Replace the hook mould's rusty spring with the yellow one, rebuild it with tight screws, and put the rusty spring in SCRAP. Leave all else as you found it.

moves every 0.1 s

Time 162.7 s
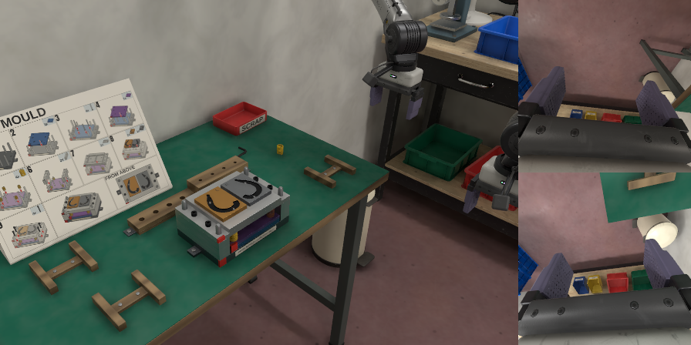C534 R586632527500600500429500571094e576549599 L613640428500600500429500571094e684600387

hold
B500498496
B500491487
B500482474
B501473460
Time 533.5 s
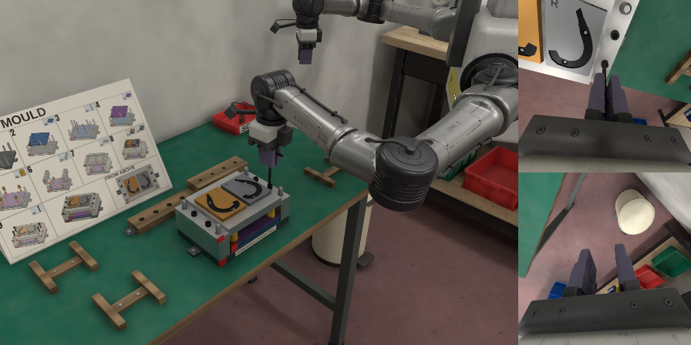C534 R539641629500600500496500600028e600611680 L508647486497600501552501585006e564612425

L500500498500442500500e499498501
L500500498501442500500
L500500499501442500500
L501500499500442500500
L501500499500442500500e498499502
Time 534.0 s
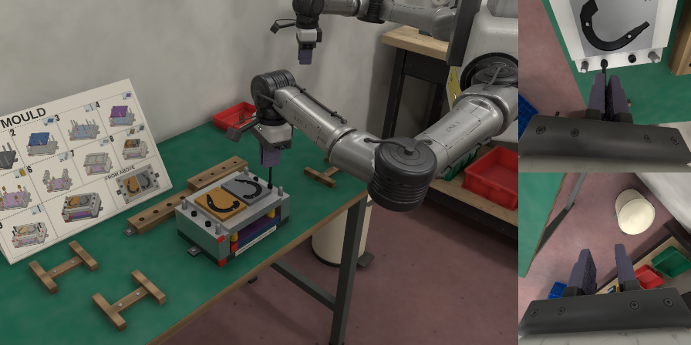C534 R539641629500600500496500600028e601611680 L508647485497600498447500585006e563613426

L501500499500442500500
L501499498500442500500
L502500499500444500500
L502500500500455500500e499499501
L501500500500470500500
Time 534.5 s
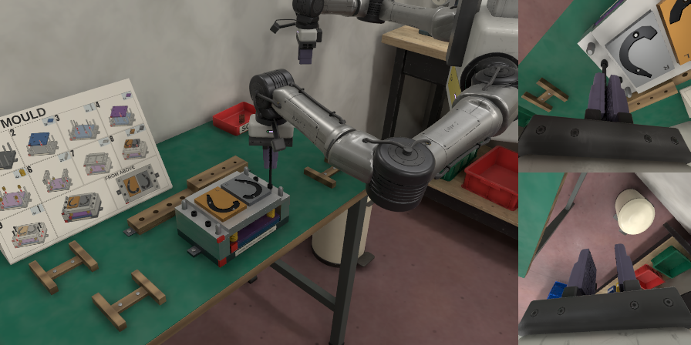C534 R539641629500600500496500600028e601611680 L509647485501600496400501500006e563613426

L500500500500485500500
L500502500500495500500
L500503500
L500503500
L500503500500500500500
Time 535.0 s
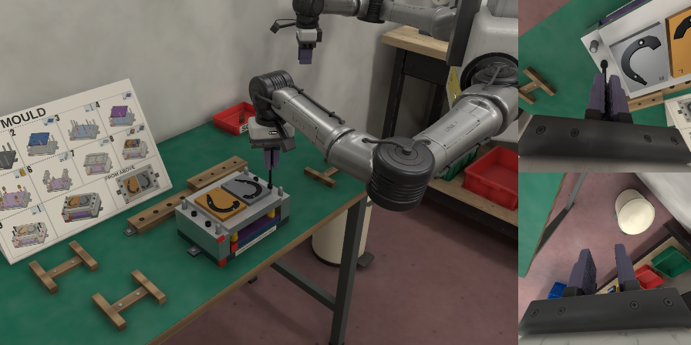C534 R539641629500600500496500600028e601611680 L509647485501600497401500486006e563613426

L500504500
hold
hold
L500501500500514500500
L499501499500529500500
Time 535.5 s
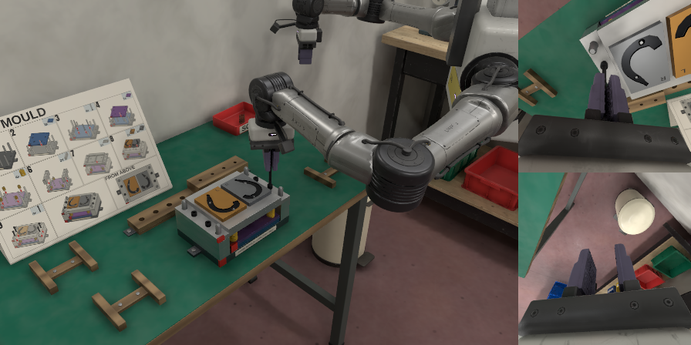C534 R539641629500600500496500600028e601611680 L509648485501600497400500494006e563613426

L499501500500543500500
L499501500499553500500
L498501500499558500500
L498501500500559500500e501498499
L499501500500558500500
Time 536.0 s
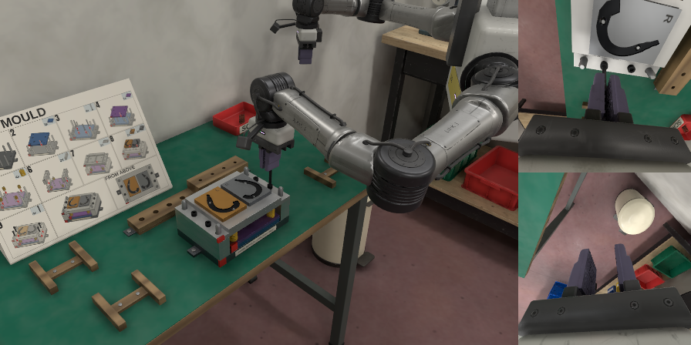C534 R539641629500600500496500600028e601611680 L508648485498600498439500579006e563613426

L499501501500558500500
L499501501499558500500e501499499
L499501501499558501500
L500501501500558501500
L500501501500558501500
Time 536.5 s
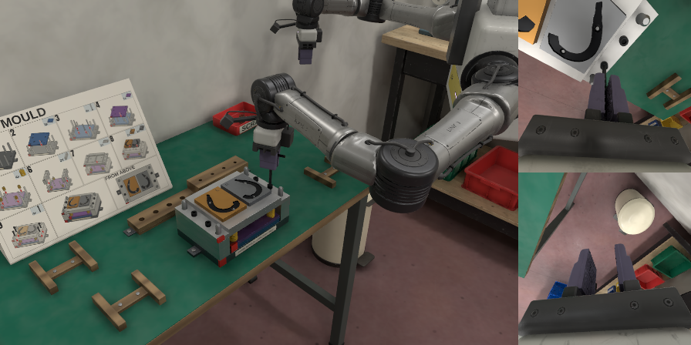C534 R539641629500600500496500600028e601611680 L508648486497600502543500590006e564613425

L500501501499558501500e500496499
L501501501499558501500
L501501501500558500500
L501501501500558500500
L501501500500558501500
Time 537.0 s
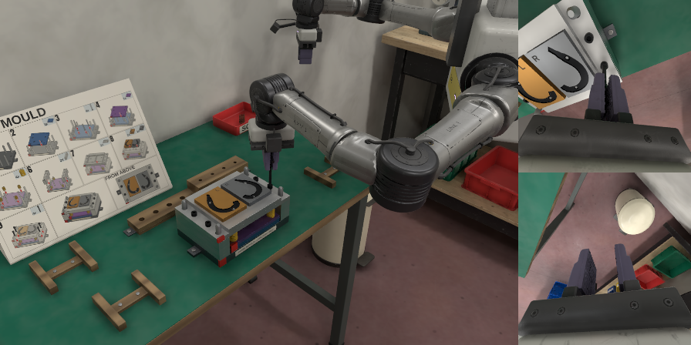C534 R539641629500600500496500600028e600611680 L509649487500600504600500502006e564612425

L501501500500558501500
L501501500500559501500e499498501
L501501499500559500500
L501501499500558500500
L501501499500558501500
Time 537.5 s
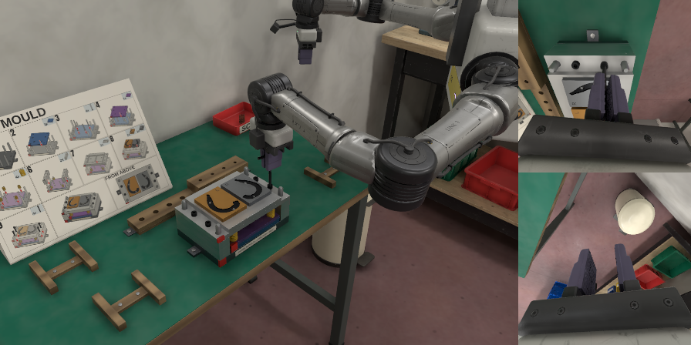C534 R539641629500600500496500600028e601611680 L509649486503600502547500412006e563612426

L500501499500559501500
L500501499500556500500e499498501
L500501499500545500500
L500501499500530500500
L500501500500516500500
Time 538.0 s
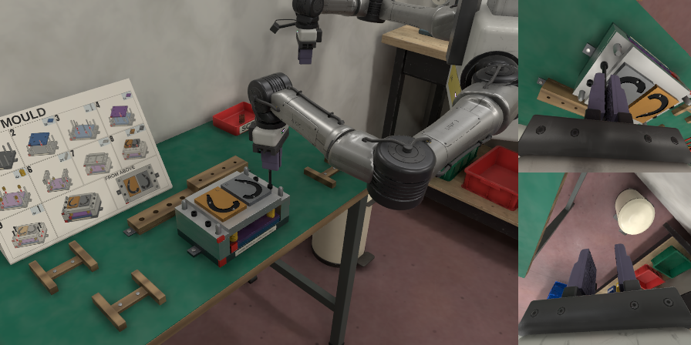C534 R539641629500600500496500600028e601611680 L510649486504600499461500408006e563612426

L500501500
hold
hold
L500497500500498500500
L500494500500495500500
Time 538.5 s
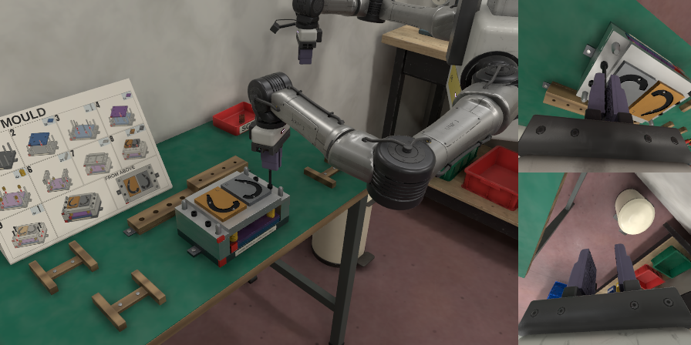C534 R539641629500600500496500600028e601611680 L510648486503600499458500409006e563612426

L500493501500485500500
L500497501500472500500
L500499501500458500500
L500500501500447500500e501499499
L500500502500443500500
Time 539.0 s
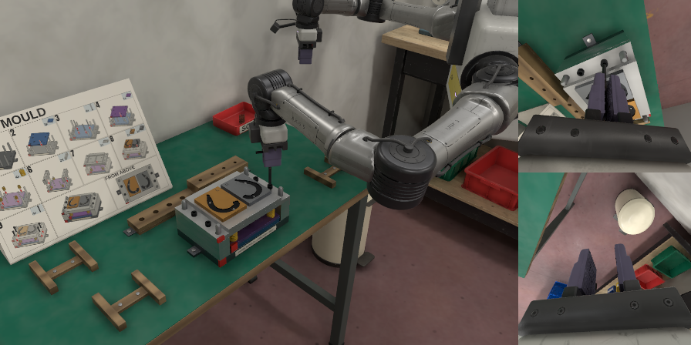C534 R539641629500600500496500600028e601610680 L510647486503600501528500404006e563612426

L499500502500442500500
L499500501500442500500e501498498
L498500501500443500500
L498499500500442500500
L498499501500442500500
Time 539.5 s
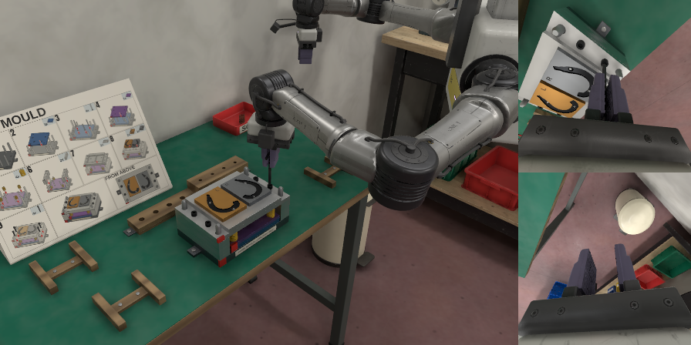C534 R539641629500600500496500600028e600611680 L509647487500600504598500482006e563611425

L498501500500442500500
L499500500500442500500e502498498
L499500499500442500500
L498500499500442500500
L499501499500443500500
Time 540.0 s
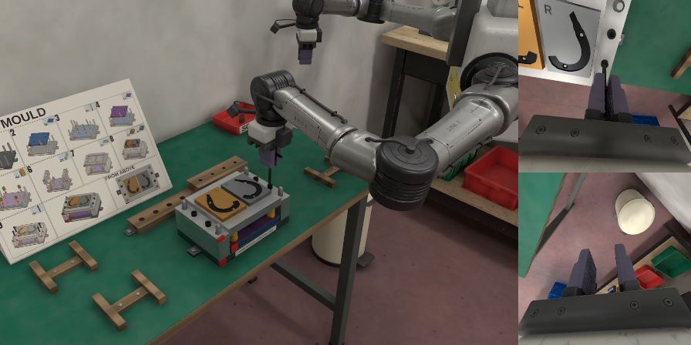C534 R539641629500600500496500600028e600611680 L508647486497600502561501579006e564612425

L499500498500442500500
L500500498500442500500e499498501
L500500498500442500500
L500500498500442500500
L501500499500442500500
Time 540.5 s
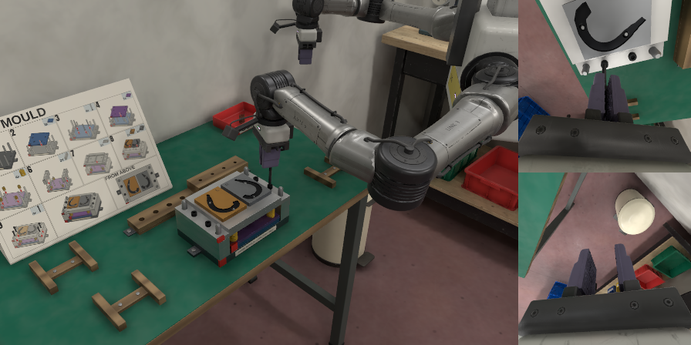C534 R539641629500600500496500600028e601611680 L508647485497600498457501590006e563612426

L501500499500442500500
L501500499500442500500e499500501
L502500499500442500500
L502500499500444500500
L501500500500455500500
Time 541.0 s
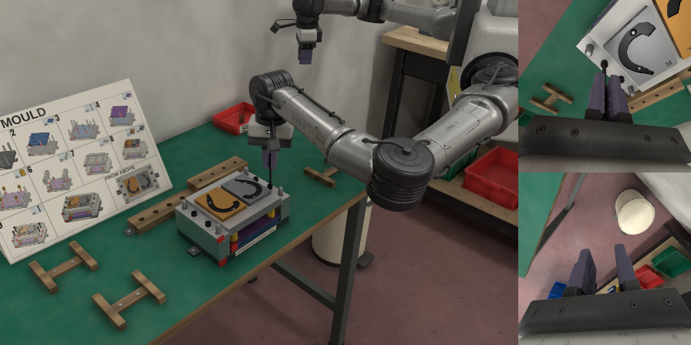C534 R539641629500600500496500600028e601611680 L509647485501600496400501506006e563613427

L501500500500470500500e499497501
L501500500500485500500
L500501500500495501500
L500503500
L500503500500500500500
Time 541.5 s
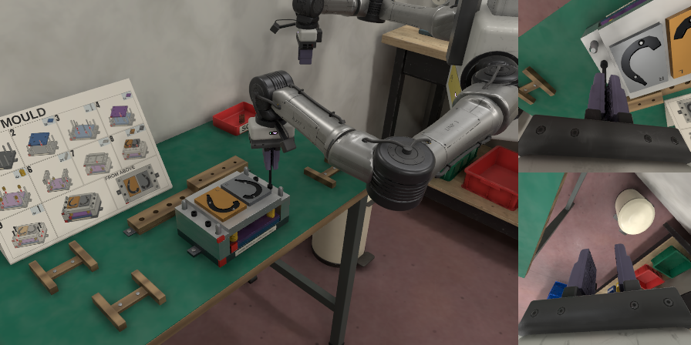C534 R539641629500600500496500600028e601611680 L509648485501600496401500486006e563612426

L500503500
L500503500
L500502500
hold
hold
L500501500500514500500
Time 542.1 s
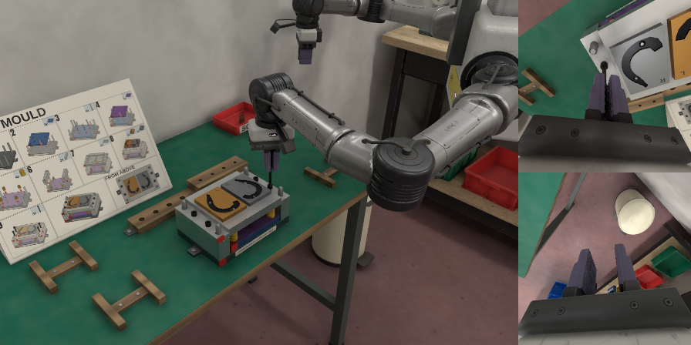C534 R539641629500600500496500600028e601611680 L509649485501600496401500489006e563613426

L499501500500529500500
L499501500500543500500
L498501500500553500500
L498501500500557500500
L499501501500558500500e501497498
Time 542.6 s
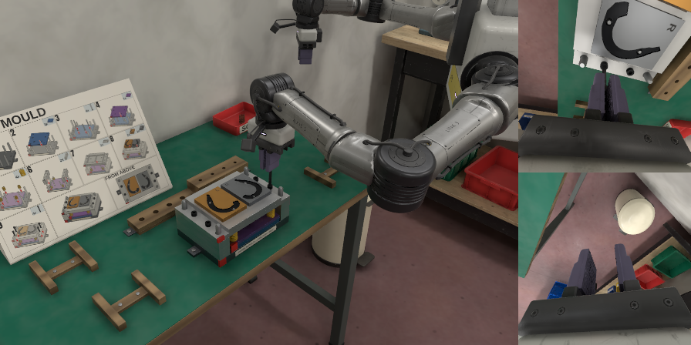C534 R539641629500600500496500600028e601611680 L508649485498600498430500571006e563613426

L499501501499558500500
L499501501499559500500
L499501501500558501500
L500501501500558501500
L500501501499558501500e501497499
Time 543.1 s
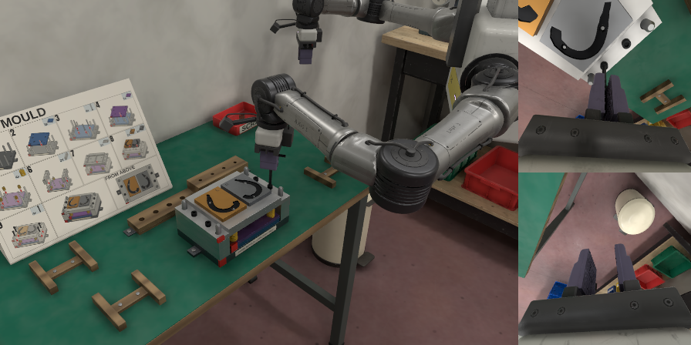C534 R539641629500600500496500600028e600611680 L508649486496600501533500594006e564613425

L500501501499558500500
L500501501499558500500
L501501501500558501500
L501501501500558501500
L501501500500558501500e499499501
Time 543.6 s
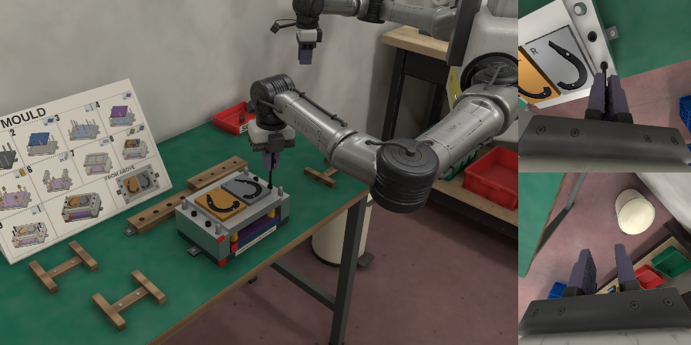C534 R539641629500600500496500600028e601611680 L509649487499600504599500514006e564613425

L501501500500559500500
L501501500500559500500
L501501500500558501500e498498502
L501501499500558501500
L501501499500558501500
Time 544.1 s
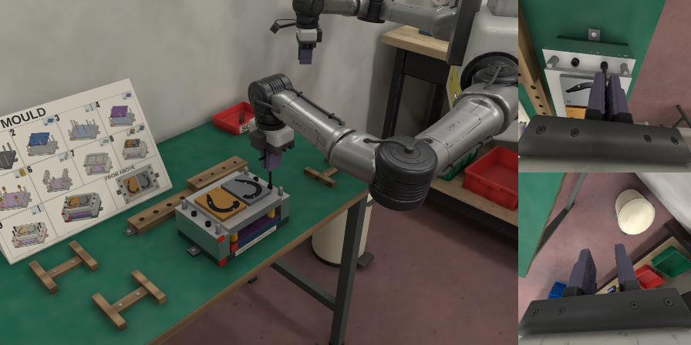C534 R539641629500600500496500600028e601611680 L509649486503600503557501418006e563612426

L501501499500559501500
L500501499500559501500
L500501499500556500500e499498501
L500501499500545500500
L500501499500531500500
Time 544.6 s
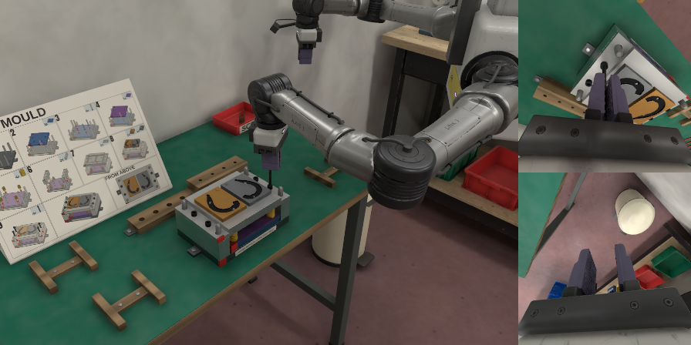C534 R539641629500600500496500600028e601610680 L510649486504600499464501407006e563612426

L500501500500516500500
hold
hold
L500497500500498500500
L500494500500495500500
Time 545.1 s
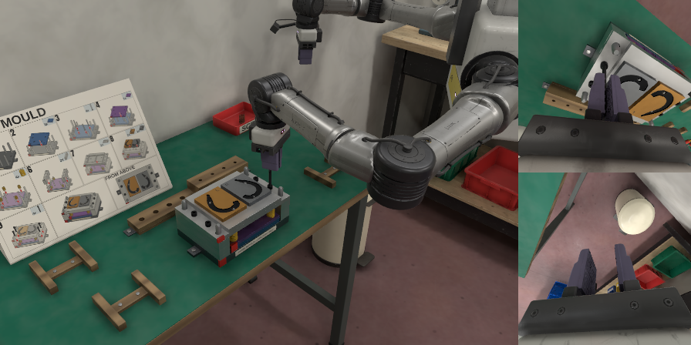C534 R539641629500600500496500600028e601611680 L510648486504600499458500409006e563612426

L500493501500485500500
L500496501500472500500
L500499501500457500500e501497498
L500500502500447500500
L500500502500443500500
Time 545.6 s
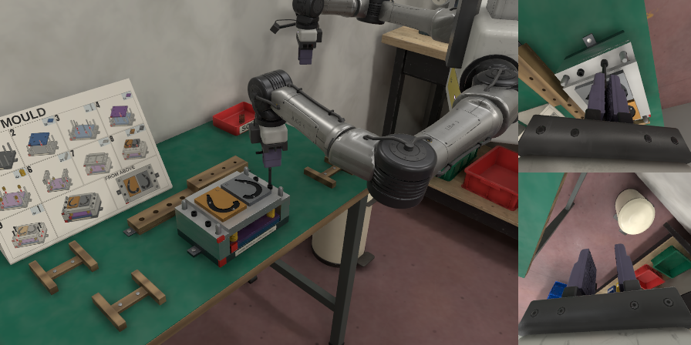C534 R539641629500600500496500600028e600612680 L510647486503600501528500404006e563611426

L499500502501443500500
L498501501500442500500
L499500501500442500500
L499500501500442500500e501497499
L498500500500442500500
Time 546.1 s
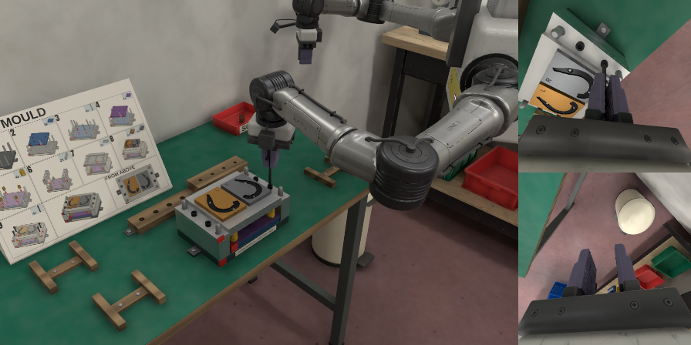C534 R539641629500600500496500600028e600611680 L509647487500600504598501482006e564611425

L497500500500442500500
L498500500500442500500
L499500499500442500500
L499500498500442500500e500499500
L499500498500442500500
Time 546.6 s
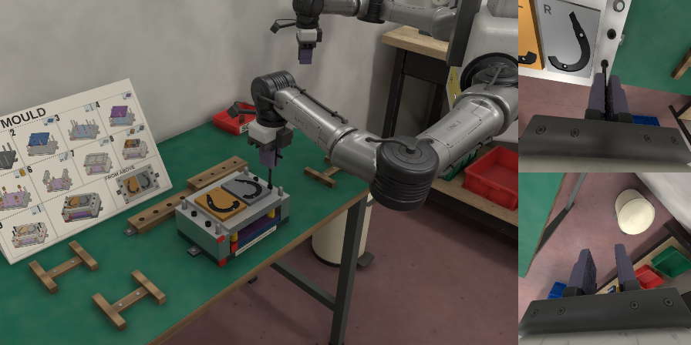C534 R539641629500600500496500600028e600611680 L508647486496600501561501579006e564612425

L499500498501442500500
L499500499501442500500
L500500498500442500500e498498502
L501500498500442500500
L501499498500442500500
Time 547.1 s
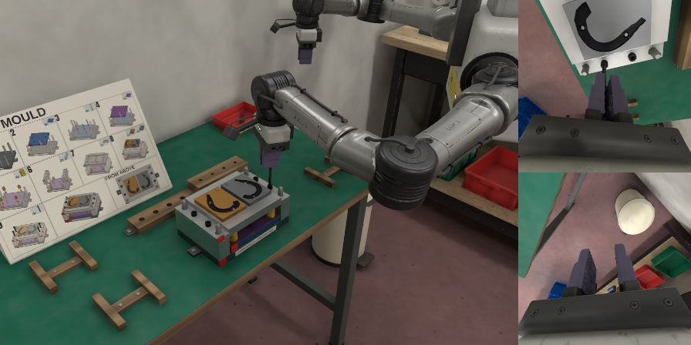C534 R539641629500600500496500600028e601611680 L508647485497600498457500590006e563612426

L501500499500442500500
L501500499500442500500e498500502
L502500499500442500500
L502500499500444500500
L501500500500456500500
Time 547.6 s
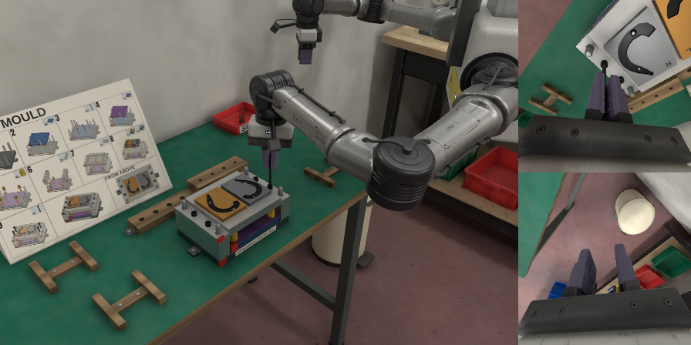C534 R539641629500600500496500600028e601611680 L509647485500600496400501506006e563612426

L501500500500470500500e499498501
L501501500500484500500
L500501500
L500502500
L500503500
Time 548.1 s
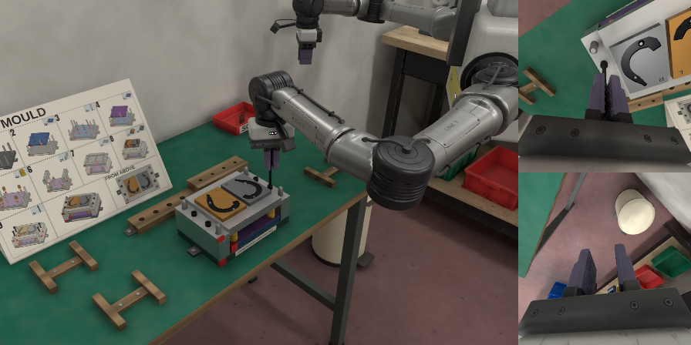C534 R539641629500600500496500600028e601611680 L509648485501600496401501486006e562612427

L500504500
L500504500500500500500
hold
L500501500
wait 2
L500501499500514500500
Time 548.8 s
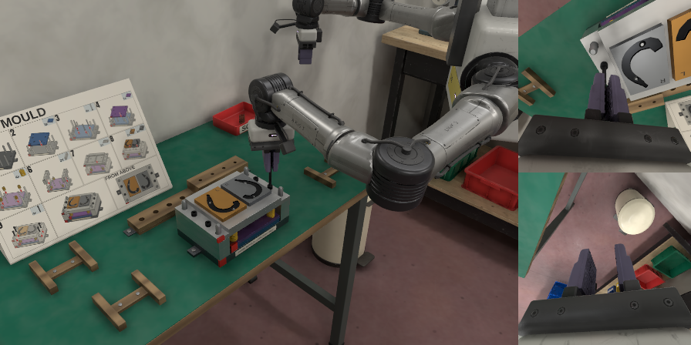C534 R539641629500600500496500600028e601611680 L509649485501600496401501486006e563613426

L499501499500529500500
L499501500500543500500
L498501500500553500500
L498501500500557500500e501498499
L498501501499558500500
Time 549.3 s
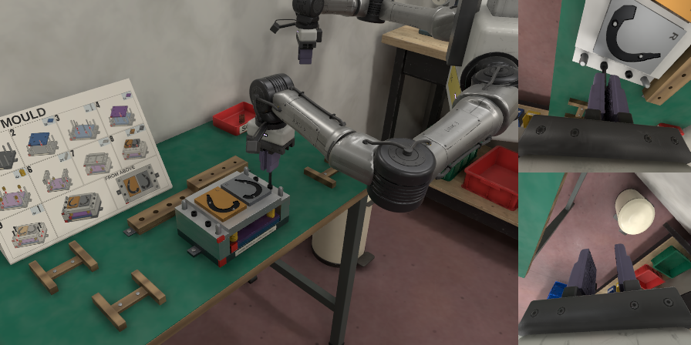C534 R539641629500600500496500600028e601611680 L508649485498600498423500563006e563613426

L499501501499558501500
L499501501500558501500
L499501501500558500500e502497497
L499501501499558500500
L500501501499559501500
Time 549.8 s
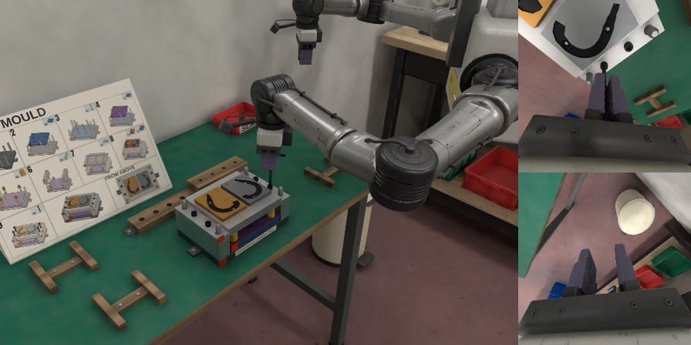C534 R539641629500600500496500600028e600611680 L508649486497600501522500598006e564612425

L500501502500558501500
L500501501500558501500
L501501501500559500500e500497500
L501501501500558501500
L501501501500558501500
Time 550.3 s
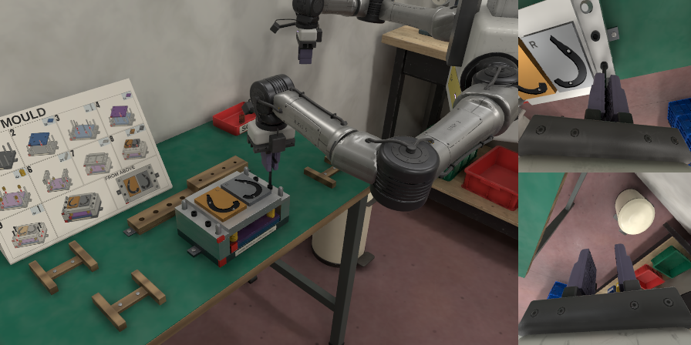C534 R539641629500600500496500600028e600611680 L509649487499600504597500524006e564612425

L501501500500558501500
L501501500500558501500
L501501500500558501500e499499501
L501501499500558501500
L501501499500558500500
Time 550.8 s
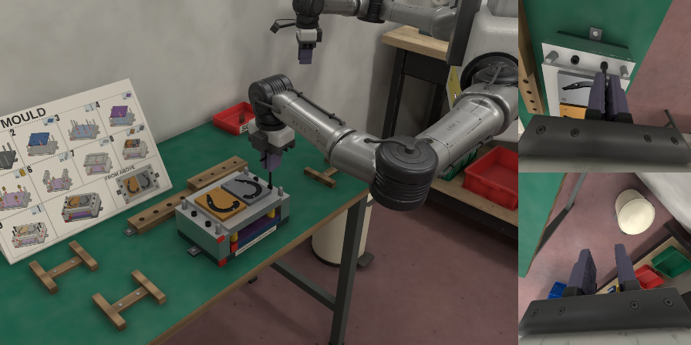C534 R539641629500600500496500600028e601611680 L509649486503600503565501424006e564612425

L501501499500558500500
L500501499500558501500e499498501
L500501499500556501500
L500501499500545500500
L500501499500531500500
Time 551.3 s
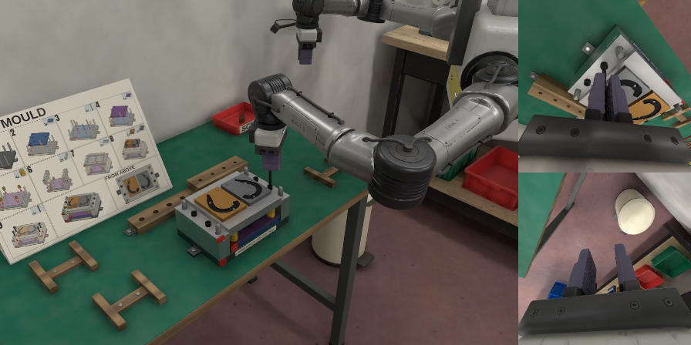C534 R539641629500600500496500600028e601611680 L510649486504600499470500405006e563612426

L500501500500516500500
L500501500
hold
hold
L500497500500499500500
L500494500500496500500
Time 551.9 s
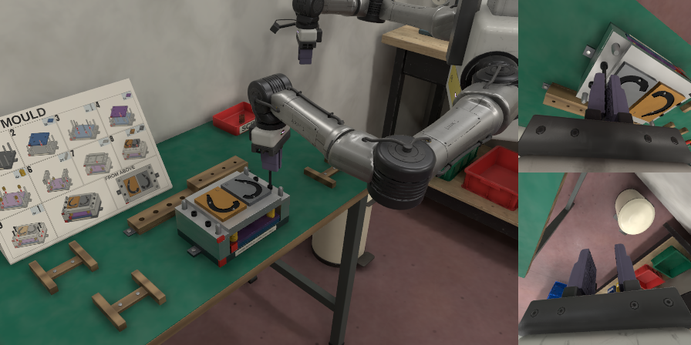C534 R539641629500600500496500600028e601611680 L510649486504600499457500410006e563612426

L500493501500484500500
L500496501500471500500
L500499501500458500500e501496498
L500500502501447500500
L499499501500443500500
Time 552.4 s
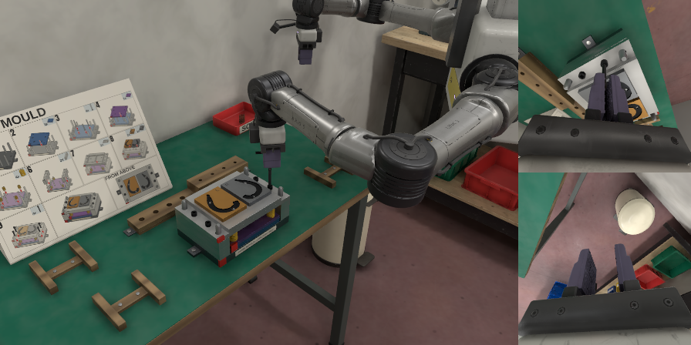C534 R539641629500600500496500600028e600612680 L510647486504600501518501402006e563611426

L499499502500442500500
L499501502500442500500
L499501501500443500500
L498500501500442500500e501498499
L498500500500442500500
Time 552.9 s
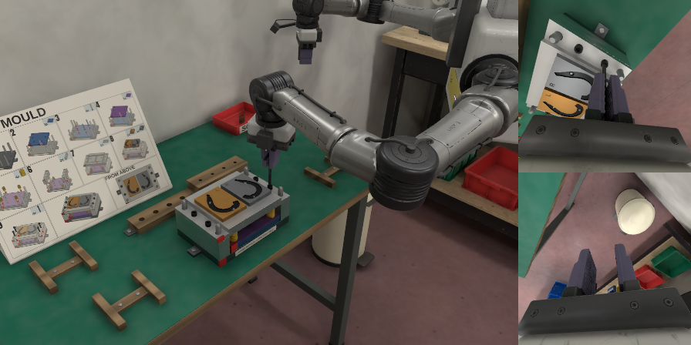C534 R539641629500600500496500600028e600611680 L509647487500600504596501471006e564611425

L498500500500443500500
L498500500500442500500
L498500499500441500500
L499500498500442500500e500499500
L499500498500442500500
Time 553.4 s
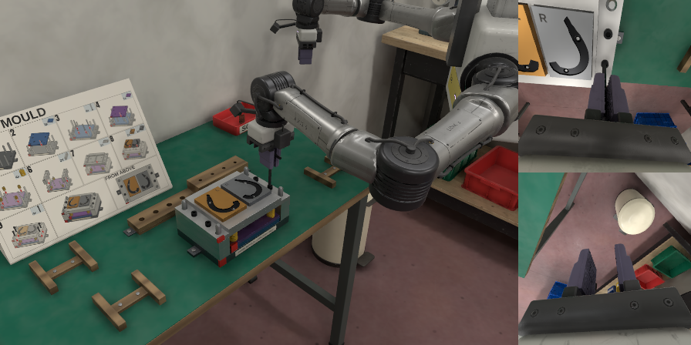C534 R539641629500600500496500600028e600611680 L508647486497600502570501572006e564611425

L499500498501441500500
L500501499501442500500e499499501
L500500498500442500500
L500499498500442500500
L501500498500442500500
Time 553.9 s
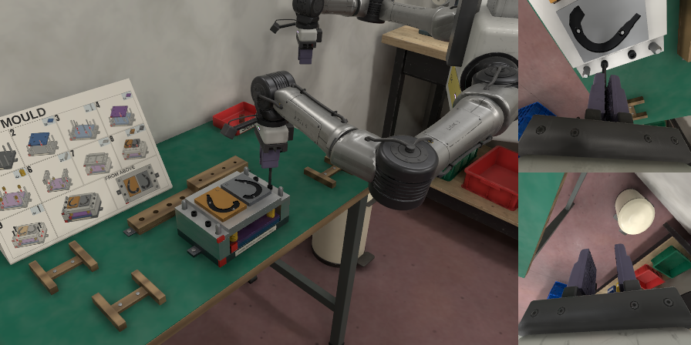C534 R539641629500600500496500600028e601611680 L508647485496600498467500594006e563611426

L501500499500442500500e498499502
L501500499500443500500
L502500499500442500500
L502501500500444500500
L501500500500456500500
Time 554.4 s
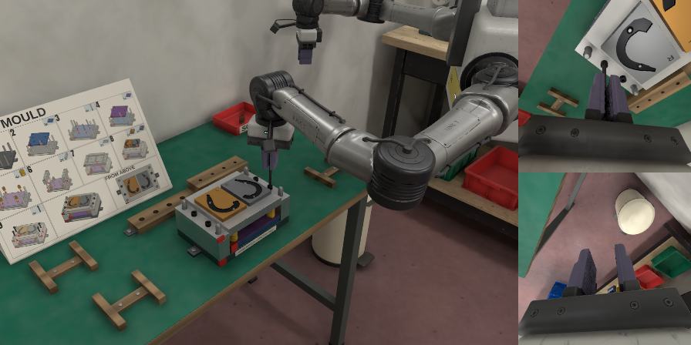C534 R539641629500600500496500600028e601611680 L509647485500600496401501514006e563612426

L501500500500470500500e499497501
L501500500500484500500
L500501500
L500502500
L500503500
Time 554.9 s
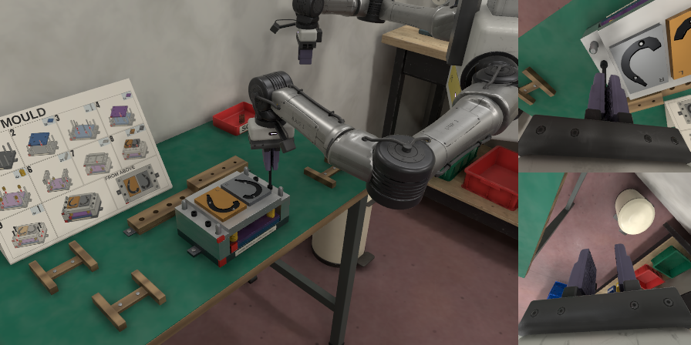C534 R539641629500600500496500600028e601611680 L509648485501600496401501486006e563612427

L500503500
L500503500
L500502500
hold
hold
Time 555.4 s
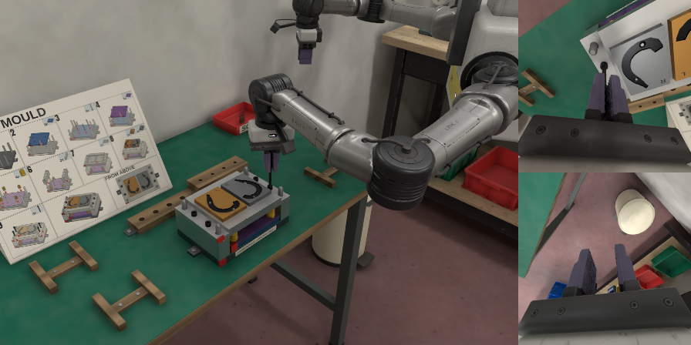C534 R539641629500600500496500600028e601611680 L509649485501600496401501486006e563612426

L500501500500513500500
L499501499500528500500
L499501500500542500500
L498501500500553500500
L498501500500557500500
